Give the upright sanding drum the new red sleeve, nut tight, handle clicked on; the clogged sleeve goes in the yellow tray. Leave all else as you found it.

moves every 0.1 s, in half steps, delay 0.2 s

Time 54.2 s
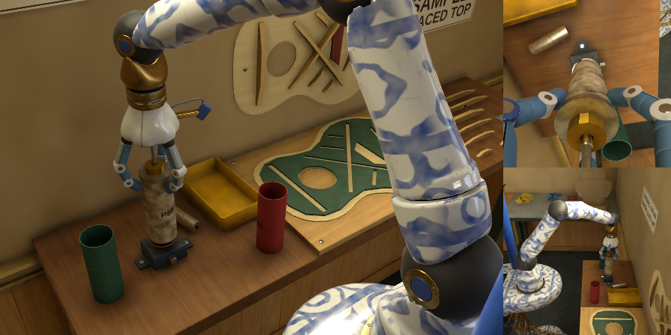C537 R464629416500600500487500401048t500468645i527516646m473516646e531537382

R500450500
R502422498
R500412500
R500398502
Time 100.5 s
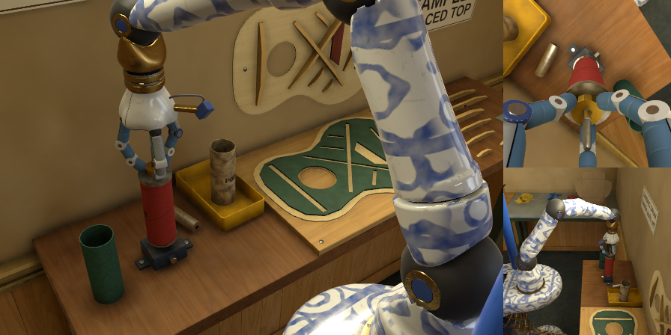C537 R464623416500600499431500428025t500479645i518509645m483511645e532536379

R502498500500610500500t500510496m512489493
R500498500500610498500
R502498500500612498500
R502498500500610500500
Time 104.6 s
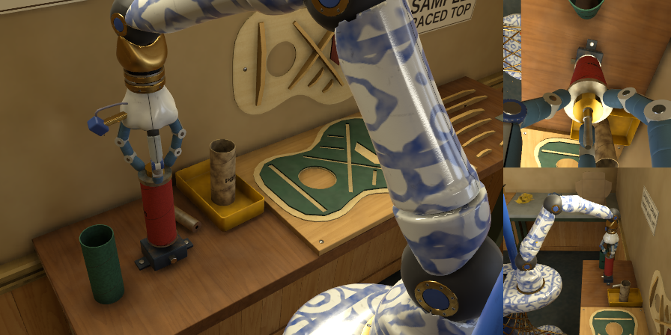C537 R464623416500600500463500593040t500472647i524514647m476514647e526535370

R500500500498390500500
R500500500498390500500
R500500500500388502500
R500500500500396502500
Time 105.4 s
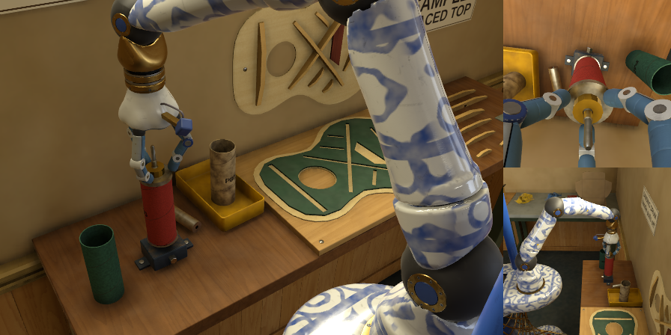C537 R464623416500600500403500475040t500472647i524514647m476514646e530535376

hold
Rt500504500i497499500m502499500
R500500500500502500500t500509500i492496500m507496500
R502500500500504500500t500507500i494497500m506497500
Rt500506497i493496497m507496497
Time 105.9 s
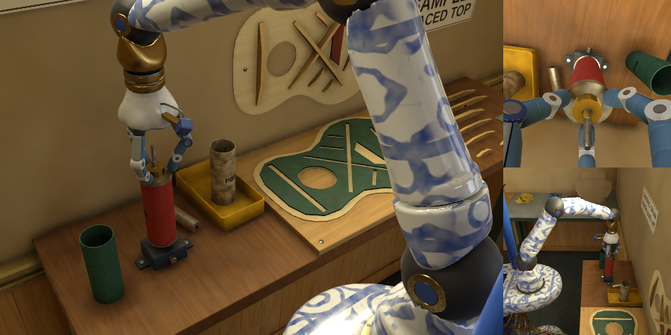C537 R464623416500600500403500474039t500473647i524514647m476513646e530535376

R498502500500504500500t500504497
R498502500500506500500t500507497i492495496m508495496
R500498500500514500500t500508498i491496497m509496497
R500498500500550500500i490496497m510496497
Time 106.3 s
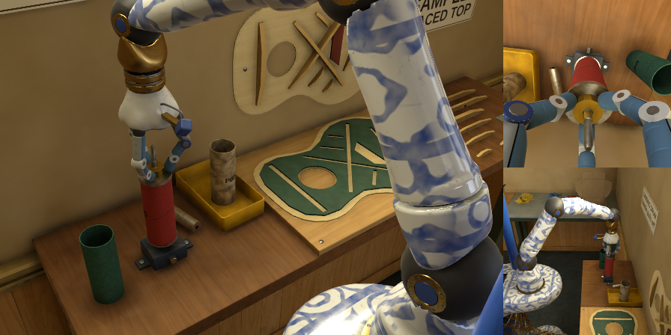C537 R464623416500600500403500477027t500479646i519510646m481510646e530535376

R500500500500590500500t500508497i489495496m511494496
R500500500500606500500t500509496i487495494m511493495
R500500500500610500500t500510496i486495494m512492494
R500500500500610500500i485495494m513491494
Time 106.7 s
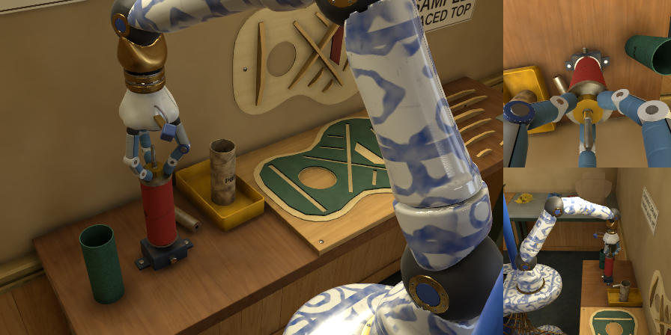C537 R464623416500600500401500514026t500480646i519509646m482511646e529535375

R500500502500612498500t500511495i484494493m514491493
R500500502500612498500t500512495i482494492m515490492
R500500502502612500500t500513494i481494491m516490491
R502500502502610500500t500514494i480494491m517489491
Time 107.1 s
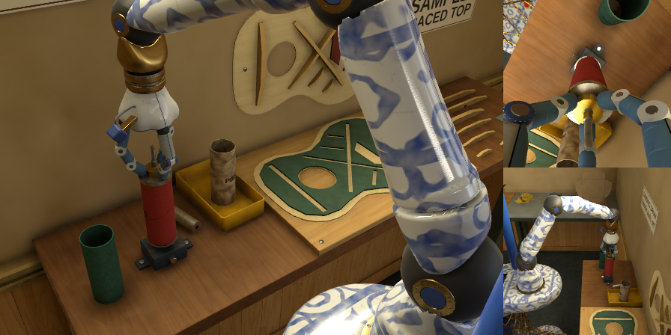C537 R464623416500600500444500583025t500480646i519509646m482511646e527535372

R502500502500610500500t500515493i479493490m518489490
R502500502500610500500t500516493i478493489m519488489
R502500502500610498500t500516492i477492488
R502500500500612498500t500517492m520487488
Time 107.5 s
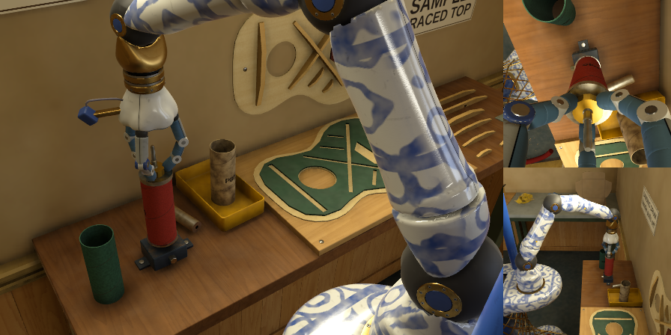C537 R464623416500600500524500597025t500480646i518509646m482510646e525535369

R504500500502612500500i475493487m521485487
R504500500502612500500
R504500500500602500500i473496487m519483487
R504500502500564498500t500517492i471500487m516480488
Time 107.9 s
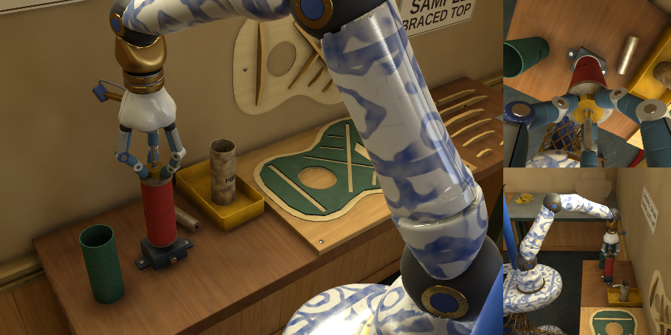C537 R464623416500600500588500547024t500481646i519506646m484512646e523535365

R504500502500526498500i470504487m513476488
Ri469506487m512473487
hold
Rt501513494i476503491m512480490
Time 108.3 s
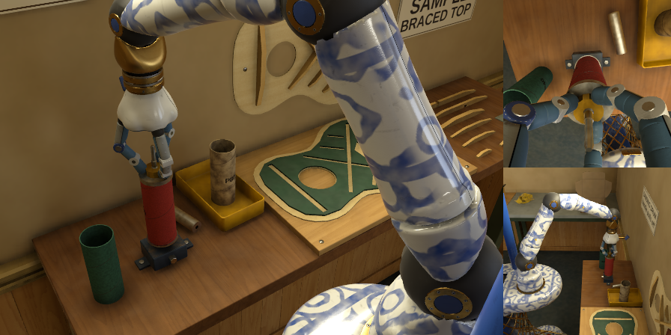C537 R464623416500600500600500501025t500481646i521502645m487517645e521535364

Rt500505498i493500498m504494498
R504498500500500500500t500499500i501500500m500501500
Rt500499500i501501500m499501500
R504498502500502498500t500499500i501502500m498501500
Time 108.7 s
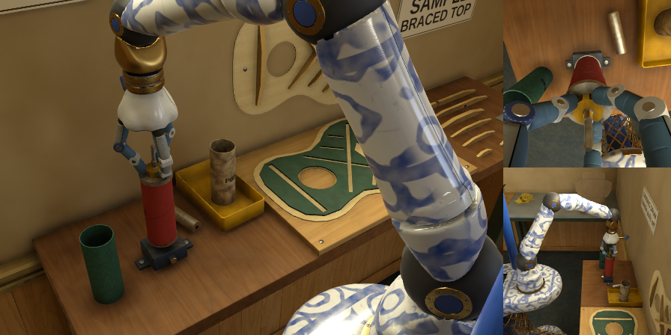C537 R464623416500600500600500500025t500481646i521502645m487516645e521535364

Rt500499500i501502500m498501500
R502496500500500500500t500496499i504505500m494502500
R502488500t500488499i507510500m488502500
R500476500t500487500i506511501m488500501
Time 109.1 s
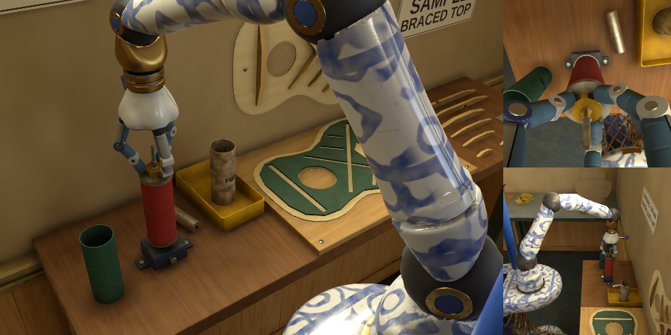C537 R464623416500600500600500500031t500477647i523503646m485518646e521535364

R500452500500498500500t500492501i504509501m491499501
R500432504500494500500t500499501i501505501m495499501
R503436516500486500500t500501500i500503500m497499500
R505456530500478500500
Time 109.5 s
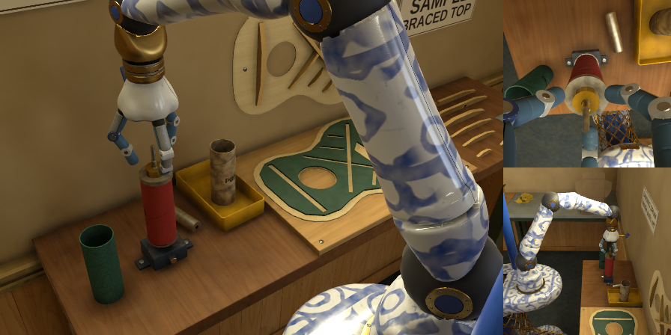C537 R464617416500600500600500500051t500465647i529514646m474518646e523534363

R506496542500472500500
R510536549500468498500
R510562551500468498500
R510574547500468500500
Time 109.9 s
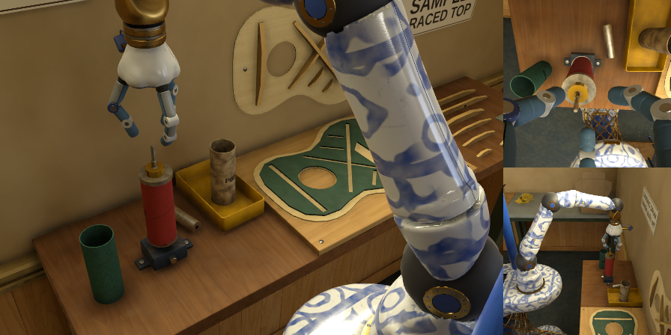C537 R465608422499600500599500515052t500466647i529516646m471517646e523535366

R510580543500468502500
R508582538500468502500
R506582536500468500500
R506586532500468500500
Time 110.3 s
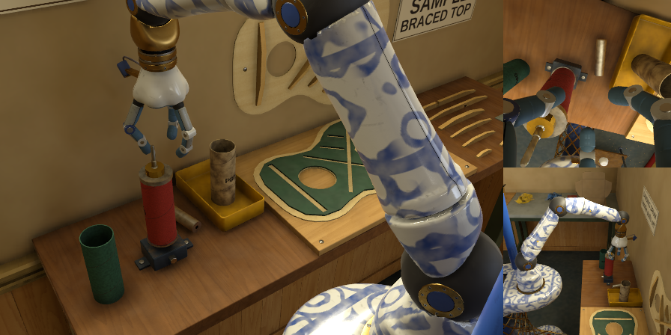C537 R467624432500600500592500539052t500466647i529516646m471517646e519540374

R507586528502470502500
R507584524502470502500
R505582518500470500500
R502578510500474500500
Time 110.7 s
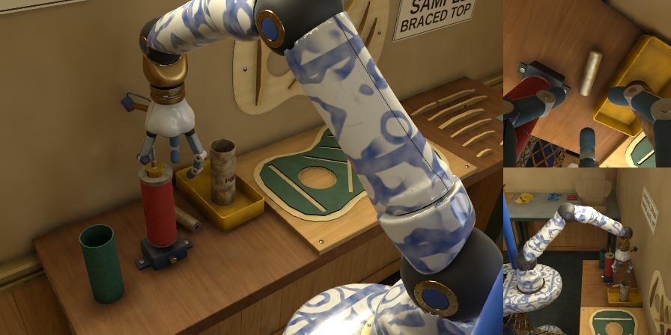C537 R469643440500600500580500560052t500466647i529516646m471517646e515547382

R502560504502480502500
R500534500502488502500
R500514500
hold
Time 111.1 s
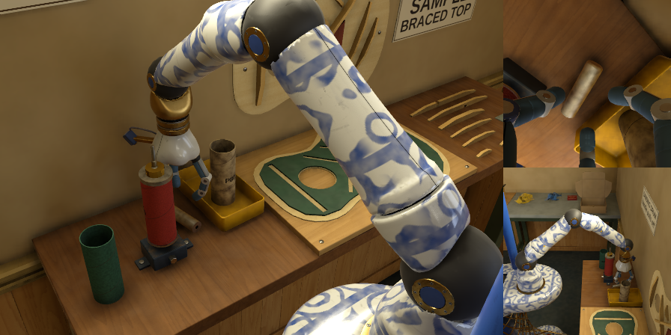C537 R469659442500600500567500575052t500466647i529516646m471517646e512554388

hold
hold
R500512500
R500526500
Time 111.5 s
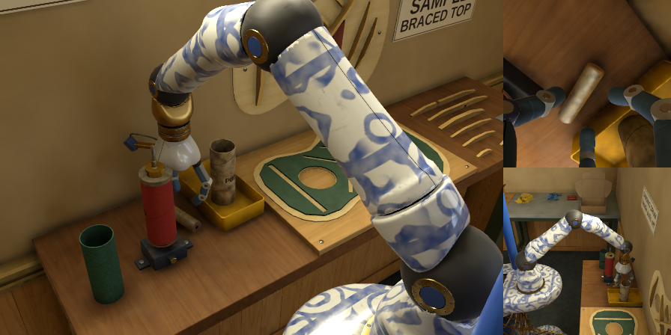C537 R469661442500600500565500576052t500466647i529516646m471517646e512555389

R500538500
R500542500
R502534500
R502522500
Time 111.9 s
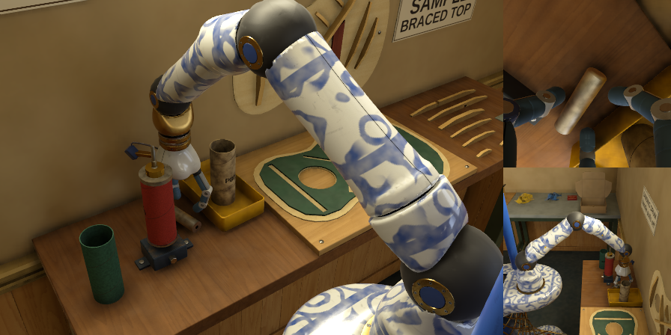C537 R469667442500600500565500576052t500466647i529516646m471517646e511557390

R500510500
hold
hold
hold
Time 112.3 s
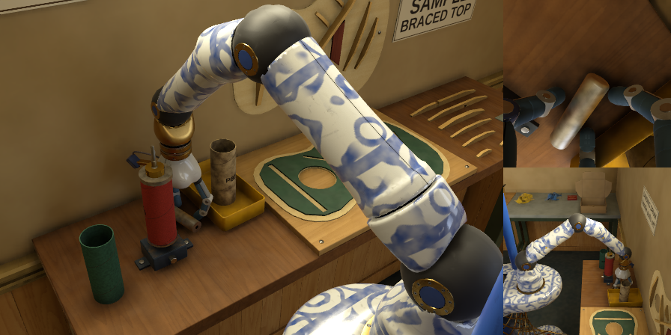C537 R469671442500600500565500576052t500466647i529516646m471517646e509560391

Rt500505500i495498500m504497500
Rt500511500i490495500m509494500
Rt500512500i490494500m510494500
Rt500512500i490494500m510494500
Rt500501500i498498500m505497500
Rt500507497i492494496m508495496
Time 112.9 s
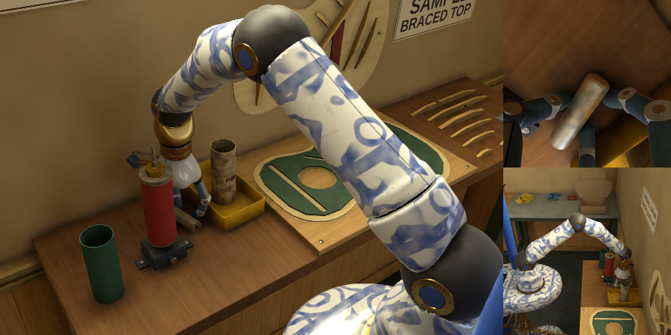C537 R469671442500600500565500576036t500474647i522513647m477513647e509560391

Rt500515492i484489490m516490490
Rt500521489i478486486m521487486
Rt500520490i483487489m516487489
Rt500522490i489486492m510487493
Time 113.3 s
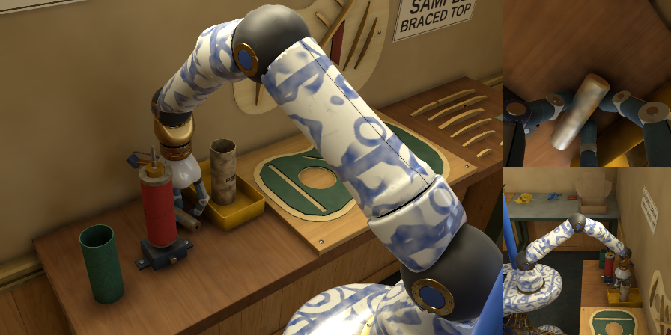C537 R469671442500600500565500576026t500476647i516511645m485512645e509560391

Ri490488493m509488494
Rt500521491
hold
hold
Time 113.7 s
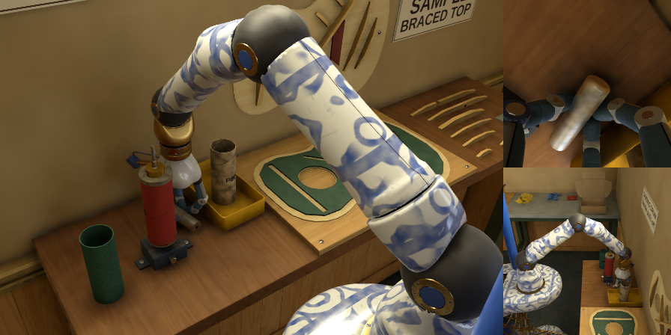C537 R469671442500600500565500576017t500476647i507510642m493510641e509560391

Re477504479
R502498500e458510460
Re454516456
Re456522458
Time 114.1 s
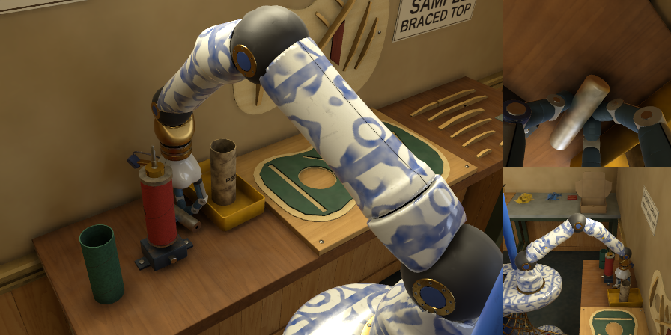C537 R469672443500600500565500576017t500476647i507510642m493510641e507560390

Re454528458
Re454532456
R500498502e454538456
Re454548456
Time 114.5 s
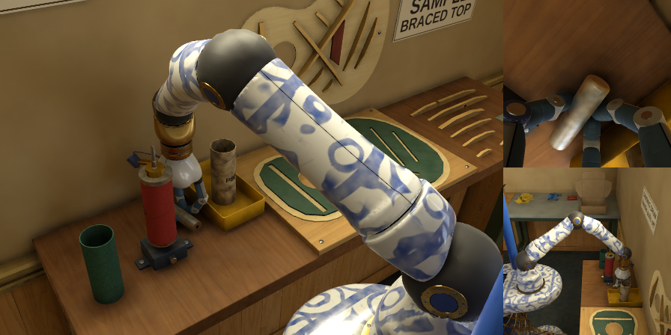C537 R469671442500600500565501576017t500476647i507510642m493510641e498565380

R498494500e462544462
R498484500e483520477
R502470500
R502448500
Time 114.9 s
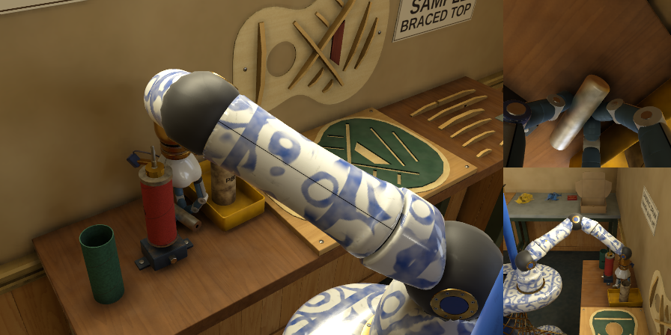C537 R469671442500600500565501576017t500476647i507510642m493510641e488574371

R500428500
R500416500
R500412500
R500410500e515468489
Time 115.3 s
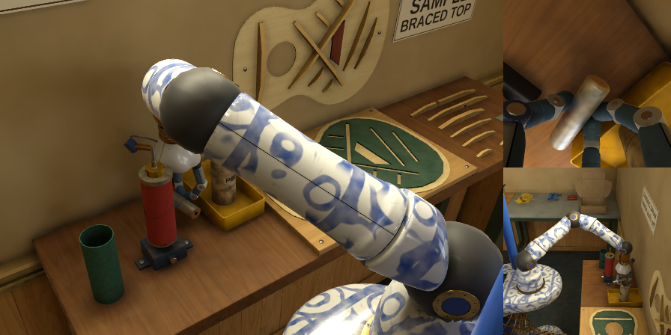C537 R469660442499600500565500576017t500476647i507510642m493510641e490569369

R500410500
R500410500
R500410500
R500408500
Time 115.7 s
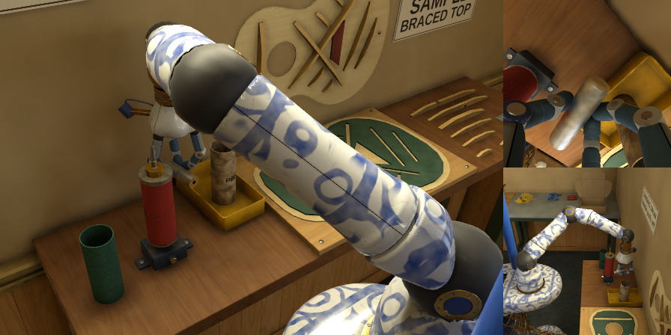C537 R469641442500600500565500576017t500476647i507510642m493510641e494561367

R500410500
R500410500e516484505
R500412500500502500500
R498416498502502502500
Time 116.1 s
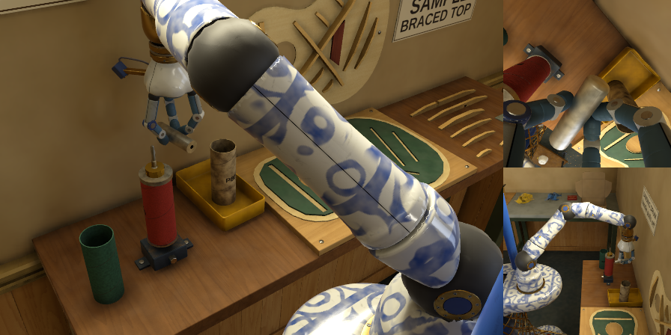C537 R469621442500600500565500576017t500476647i507510642m493510641e499555366

R500426494508504504500
R501442488518508509500
R499462480525510513500
R497478472533514516500e523460395
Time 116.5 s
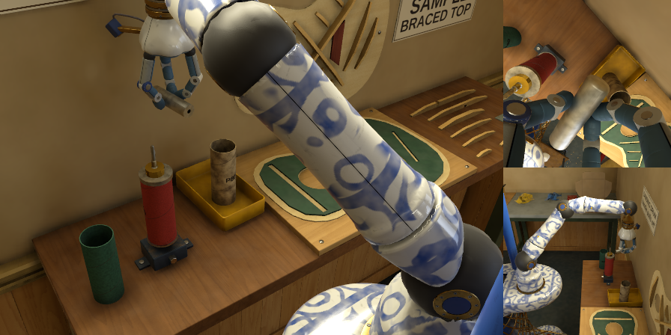C537 R469603442498600503567499575017t500476647i507510642m493510641e503550366

R498490468539518520500e528466379
R500494466543518522500e532476377
R502496466543518520500e530490381
R500496466543518520500
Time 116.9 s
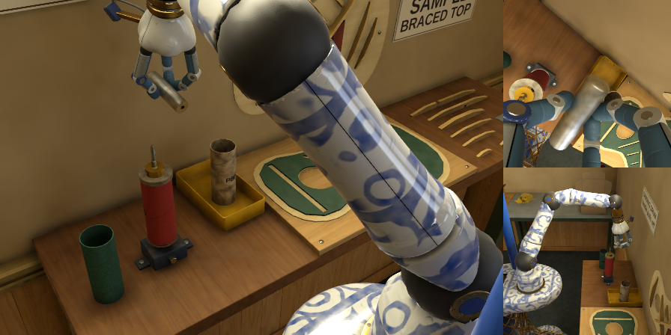C537 R468597437487595527575491566017t500476647i507510642m493510641e508542345

R498496468543518520500
R498496468543520520500
R498496468541520522500
R496496468541518522500
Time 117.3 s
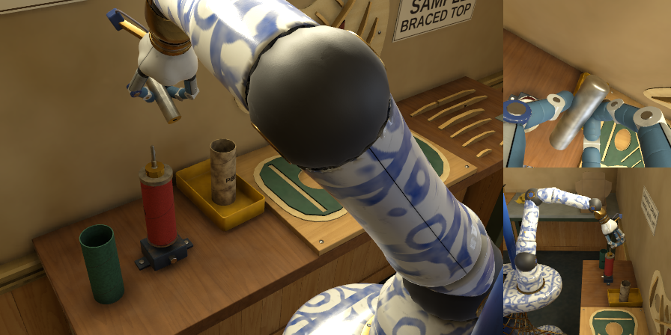C537 R468596431479579558585485551017t500476647i507510642m493510641e513542320

R498496468543518520500
R498498468543520520500
R496498468543520522500
R495498470541518520500
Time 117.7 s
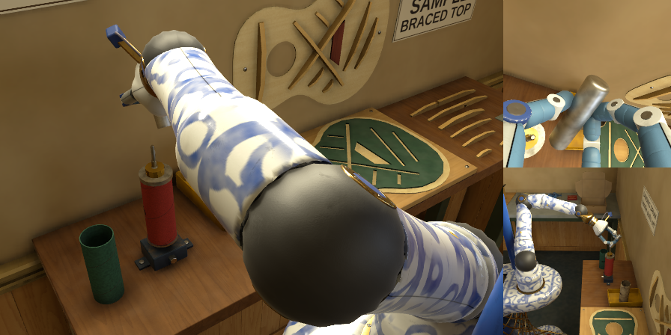C537 R467595425478553582593487534016t500476647i507510642m493510641e512557298

R495500472539518520500
R495504478535516518500
R497510482529512513500
R499512488520508509500
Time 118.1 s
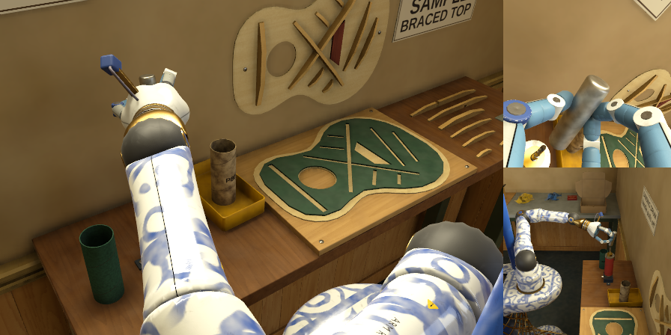C537 R466594418485522596598494517016t500476647i507510642m493510641e506591283

R500510494510504504500
hold
R500502500
hold
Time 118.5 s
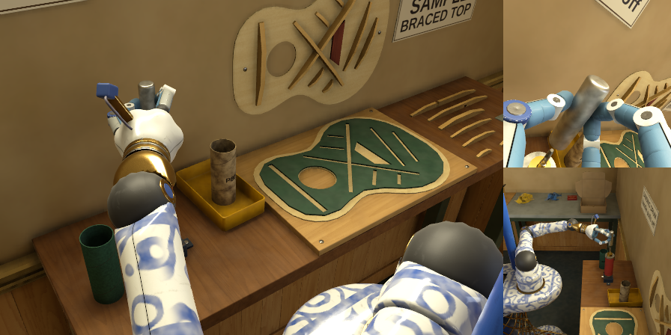C537 R466595416490505599599500510016t500476647i507510642m493510641e504616283

hold
R500506500502500500500
R500514500
R500520500502500500500
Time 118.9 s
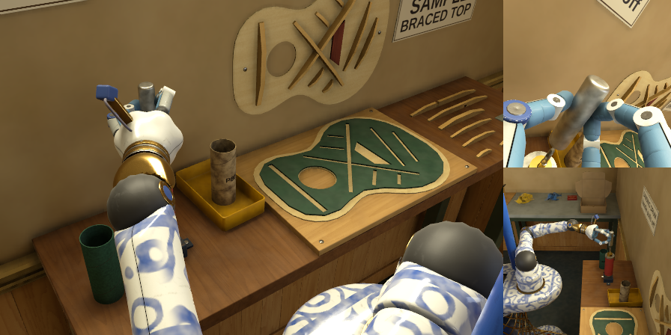C537 R466596416490505599599500510016t500476647i507510642m493510641e504617283

R502522500
R502520500
R500518500
R500512500
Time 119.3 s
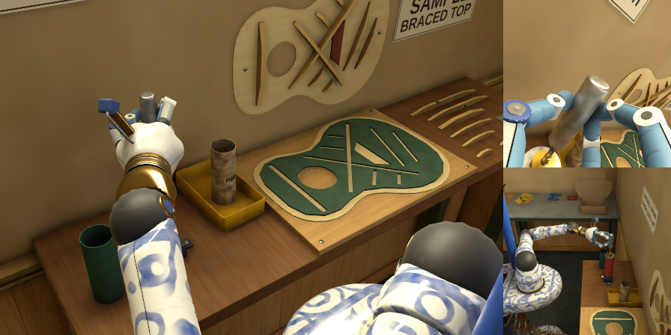C537 R466600416490504599599500510016t500476647i507510642m493510641e505621283

R500508500
hold
hold
hold
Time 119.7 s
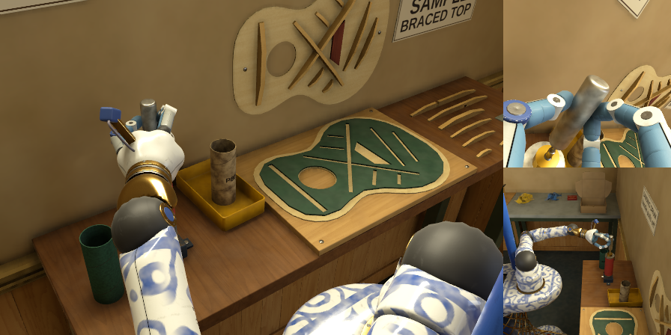C537 R466603416490504599600500510016t500476647i507510642m493510641e506624283

R500506500
R500512500
R500516502
R502520502
R502516500
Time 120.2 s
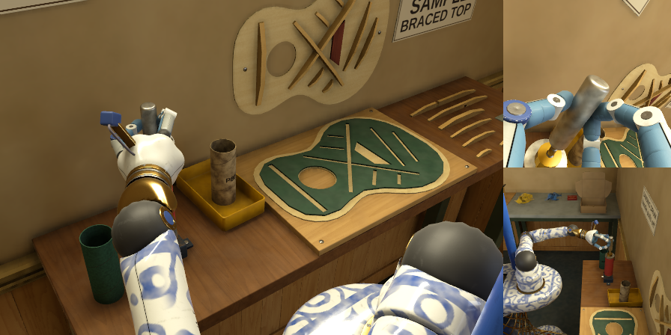C537 R466605416490504599600500510016t500476647i507510642m493510641e506625283

R500510500
hold
hold
Ri490490492m509491493
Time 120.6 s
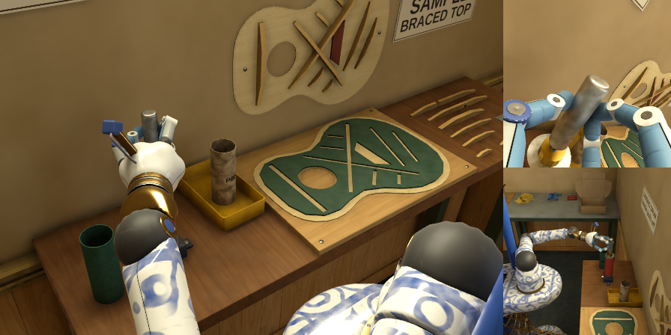C537 R466608416490504599599500510016t500476647i507510642m494510641e507627283

Rt500514493i497494497m502495497
Rt500500498i511503503m488503503
Rt500490500i521509505m478509505
Rt500489500i523510505m476510505
Rt500490500i519506503m481506503
Rt500496500i509501501m492501501
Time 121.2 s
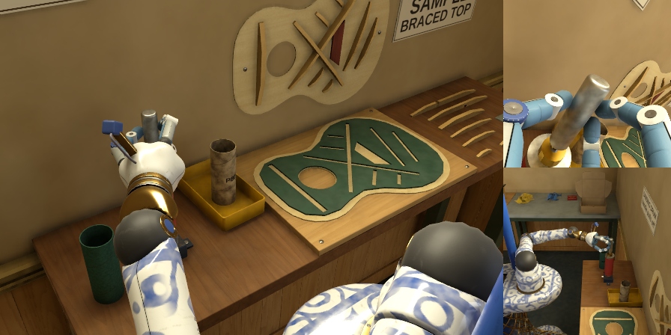C537 R466608416490504599600500510028t500473646i514513644m485513644e507627283

R500500500502500500500i503499500
Rt500501500m501499500
Ri499499500
hold
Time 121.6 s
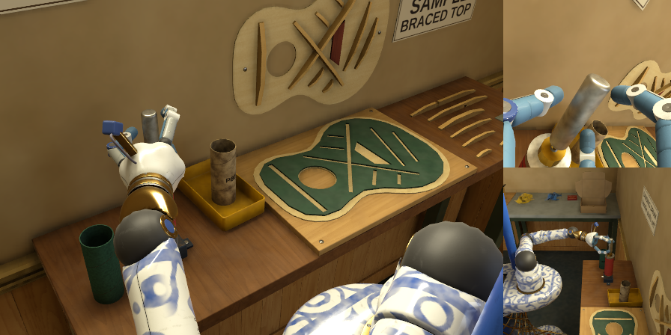C537 R466608416490503599600500510057t500464646i531518647m468518646e507628283

hold
Re500512506
Re499534514
Re501550520
Re501556526
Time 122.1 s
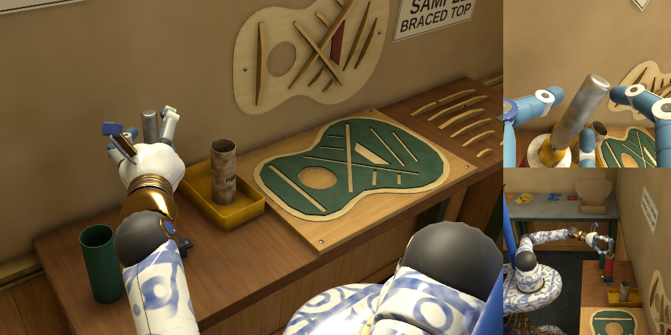C537 R466608416490503599600500510055t500465646i531517647m469518646e507630283

R502500496
R500500490
R503496480498500500500e512510495
R503494472e516520499
